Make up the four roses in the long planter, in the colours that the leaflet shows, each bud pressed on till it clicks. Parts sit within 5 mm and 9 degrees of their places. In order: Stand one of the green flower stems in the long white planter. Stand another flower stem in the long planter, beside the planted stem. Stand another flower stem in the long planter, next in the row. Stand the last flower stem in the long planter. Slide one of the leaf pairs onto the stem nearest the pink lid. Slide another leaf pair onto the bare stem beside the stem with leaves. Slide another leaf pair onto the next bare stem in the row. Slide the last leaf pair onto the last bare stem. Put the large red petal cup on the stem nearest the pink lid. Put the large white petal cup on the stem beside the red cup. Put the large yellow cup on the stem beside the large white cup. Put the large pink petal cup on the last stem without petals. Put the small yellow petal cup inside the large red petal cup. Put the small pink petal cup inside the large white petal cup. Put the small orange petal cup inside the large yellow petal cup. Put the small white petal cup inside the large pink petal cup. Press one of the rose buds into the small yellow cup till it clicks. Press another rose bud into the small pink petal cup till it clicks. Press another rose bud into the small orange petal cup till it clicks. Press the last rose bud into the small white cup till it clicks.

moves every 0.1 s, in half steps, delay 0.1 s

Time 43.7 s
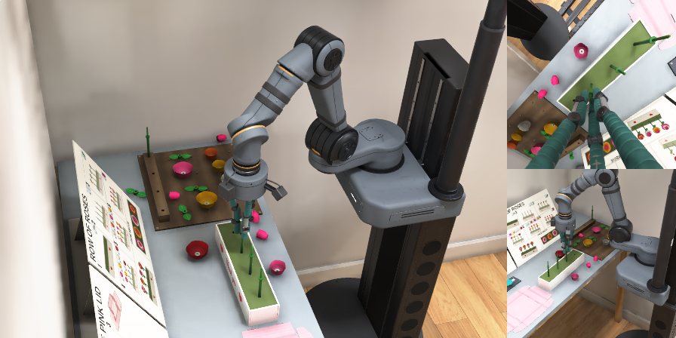C540 R498804558500600500527500404016e534696588

hold
hold
R500476500
R500450500
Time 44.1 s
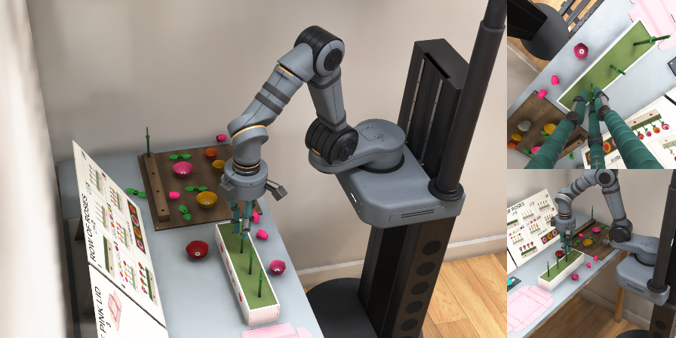C540 R498802558500600500527500404016e535695589

R499424504
R494410509
R480412528
R464426552502500498506
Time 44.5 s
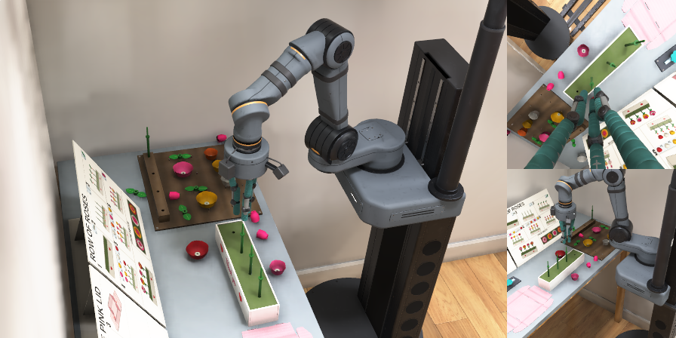C540 R496785561499600499527500404016e541693596

R444458578
R430490597
R423512608
R423518608
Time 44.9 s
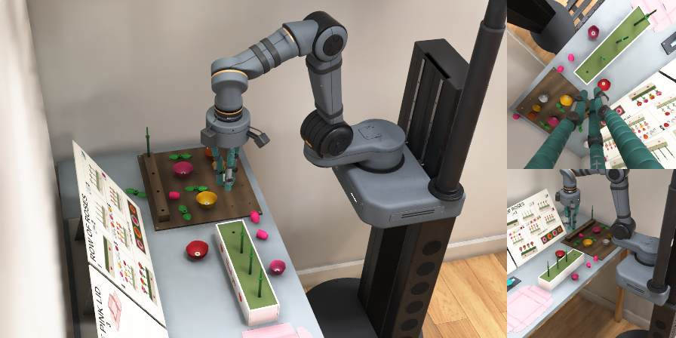C540 R482780580500600500527500404021e534694604

R426520607
R426520605
R426520605
R426520605
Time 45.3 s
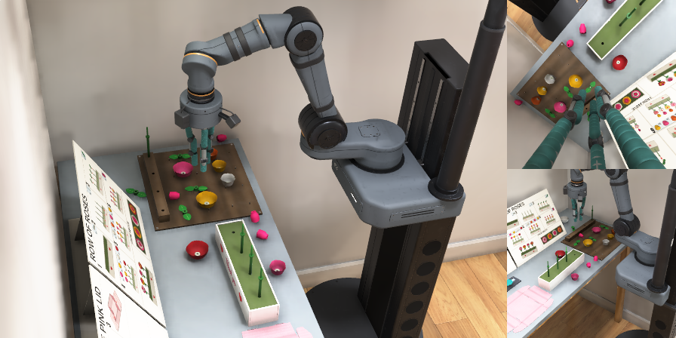C540 R466785602501600500527500404022e522697613

R426520605
R426520605
R426518607
R426518607
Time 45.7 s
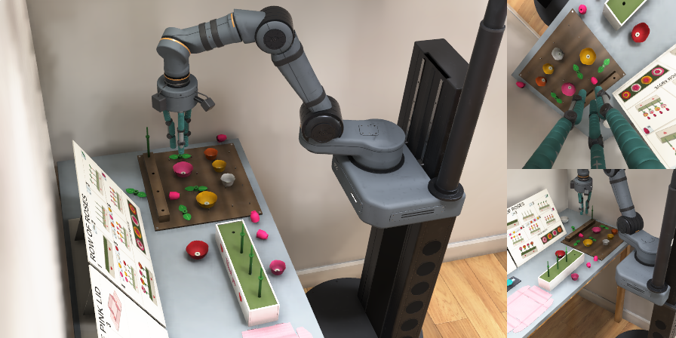C540 R450789625501600500527500404022e507704624

R424520604
R425520602
R431518593
R439516583
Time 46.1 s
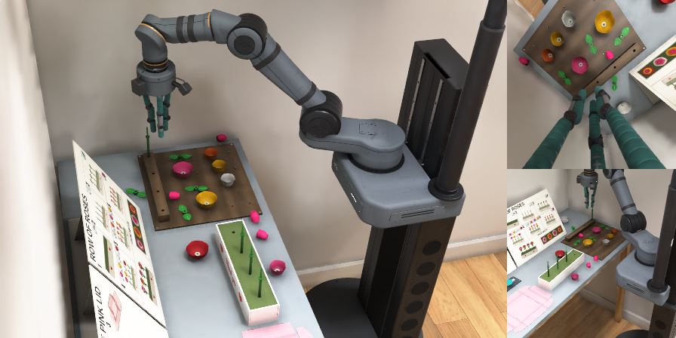C540 R435793647501600500527500404022e492718637

R451516565
R463516547
R478516524
R490516508500502500500
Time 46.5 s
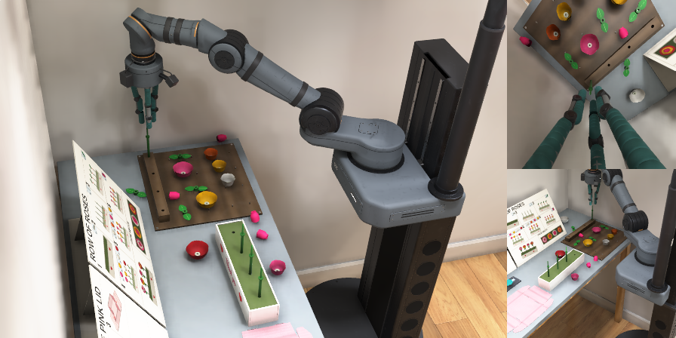C540 R427797658500600500527500404022e484732645

R494510501
R496504499
hold
hold
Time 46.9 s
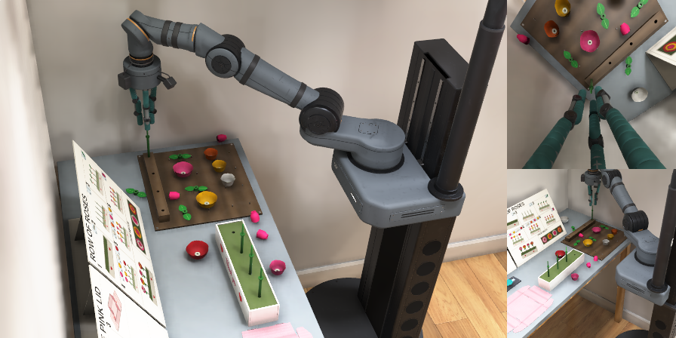C540 R427798658501600500527500404022e483734645

hold
hold
R500516500
R502530500500498502500
R500534500
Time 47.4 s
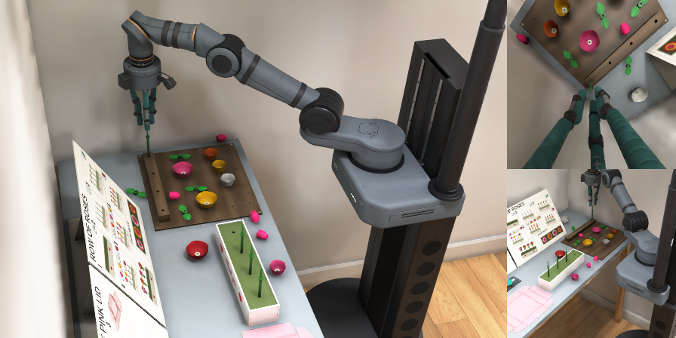C540 R427801658500600500527500404022e484732645

R500532500
R500526502
R500518502
R500508502
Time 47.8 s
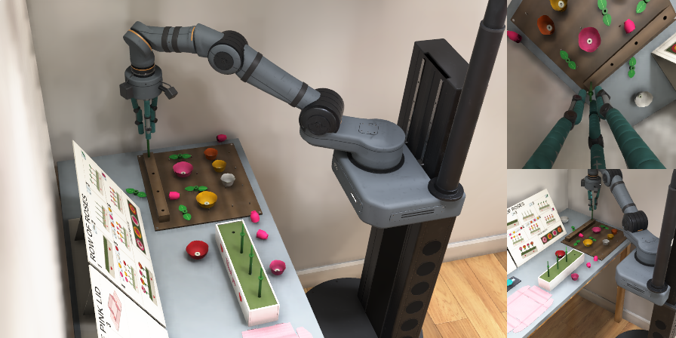C540 R427807658500600500527500404022e484731644

hold
hold
R500500500500500500478
hold
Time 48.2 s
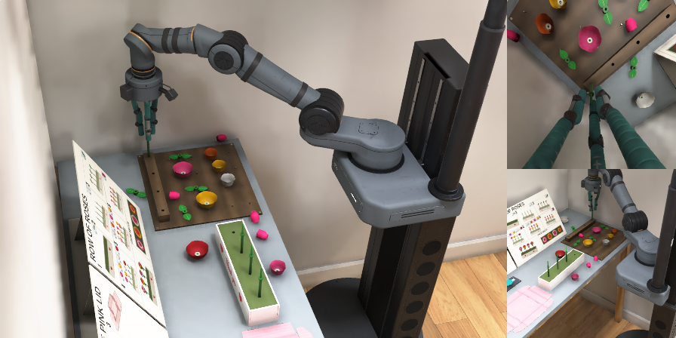C540 R427807658500600500527500404021e484731644

hold
hold
hold
hold
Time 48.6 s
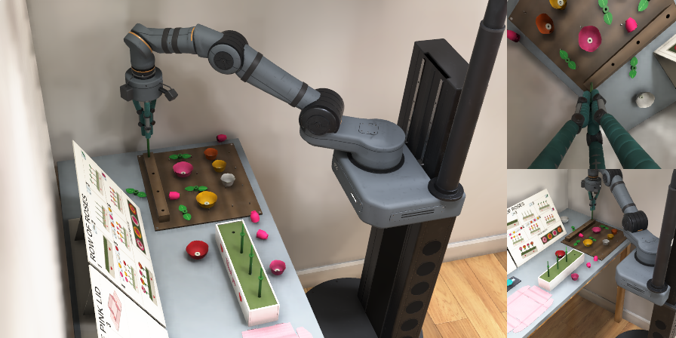C540 R427807658500600500527500404003e484731645

hold
hold
hold
hold
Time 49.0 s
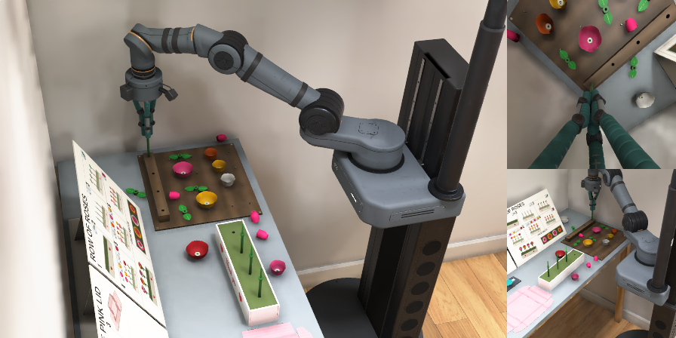C540 R427807658500600500527500404003e484731645

R500480500
R503460495
R520450472
R542456446
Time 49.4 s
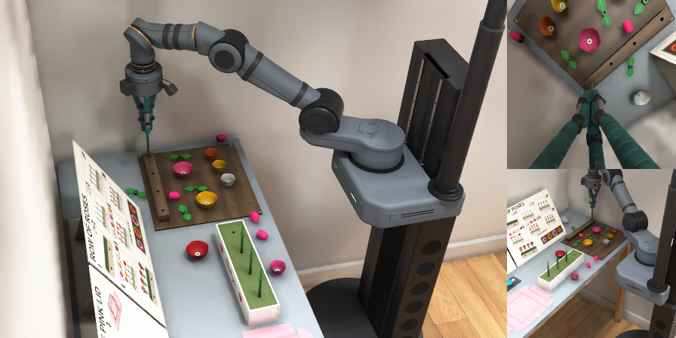C540 R428801657499600500527500404002e486727643

R561468419
R573482407
R576488404
R578490404
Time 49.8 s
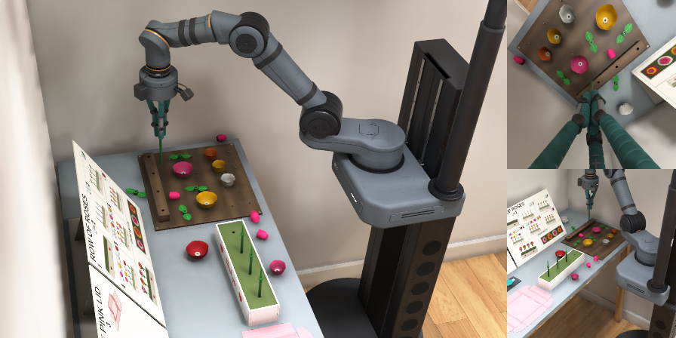C540 R442796638498600500527501404002e500709631

R578490404
R576490404
R576490404
R576490404
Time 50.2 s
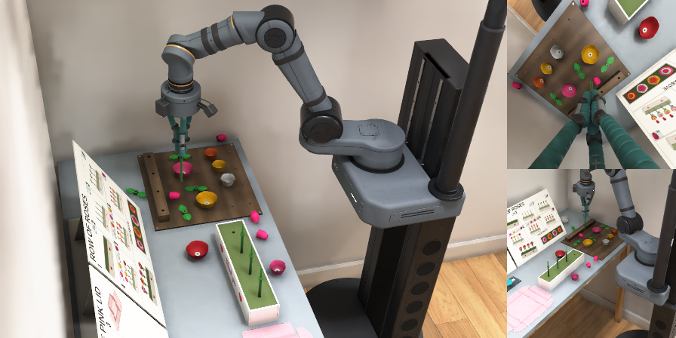C540 R461793615499600500527500404002e515699619

R576490404
R574490404
R574490404500500498500
R574490405
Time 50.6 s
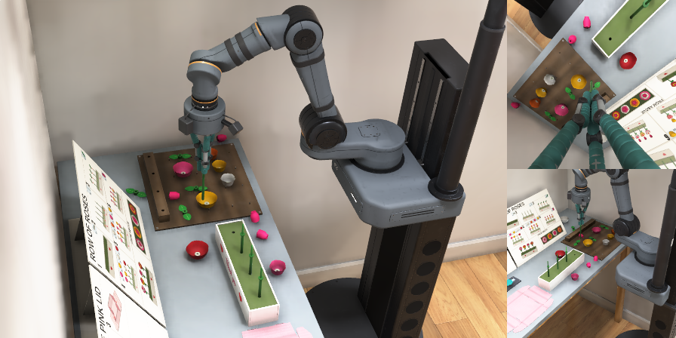C540 R475791597499600500527501404002e529695609

R568492414
R559492427
R545494444
R531496460
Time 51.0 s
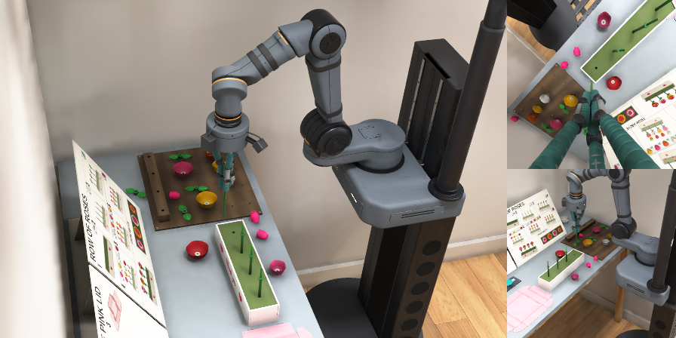C540 R488790581499600501527501404002e538693603

R520498474
R512498484
hold
R500500498
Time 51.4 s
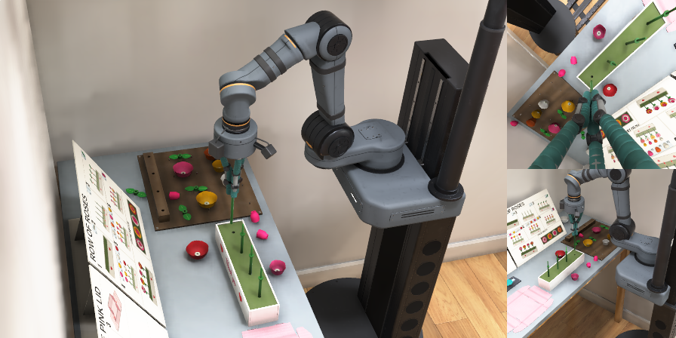C540 R491789577500600500527500404002e540693602

hold
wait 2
R502502500
R502506498
R503510497
